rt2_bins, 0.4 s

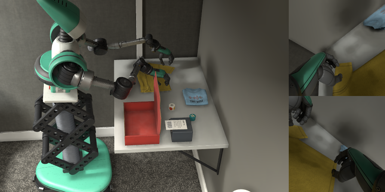R 609 63 45, 25 -3 -97, 97 -9 25, 23, tips 16 30 123, 21 67 125, 4 70 125, -13 70 121, -28 73 109. L 685 271 56, 8 -1 -100, -99 10 -8, 27, tips 16 -28 123, 21 -69 125, 4 -72 125, -13 -72 122, -28 -75 109. Base. Camera 142 -1758 1381, 15 78 -61, 98 -19 0

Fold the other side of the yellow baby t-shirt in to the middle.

0 144 130 124 131 163 132 173 128 128 128 128 128 128 128 128 128 128 128 128 128 128 128 143 128 119 129 138 134 162 128 128 128 128 128 128 128 128 128 128 128 128 128 128 128 128 128 128
